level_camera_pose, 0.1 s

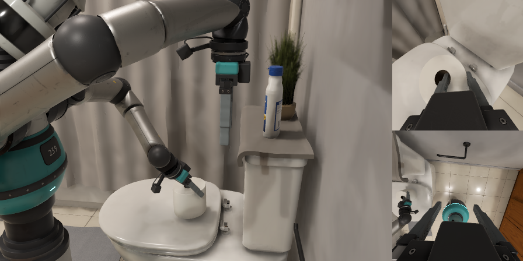R 58 242 655, 0 100 0, -14 0 -99, 80. L -2 627 1089, 49 77 42, 65 0 -76, 41. Camera 742, 0 35 94, 100 0 0
R515560414500600500486500401080 L499657522549577542565500424041

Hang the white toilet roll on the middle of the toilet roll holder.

L500656522549577542565501424036
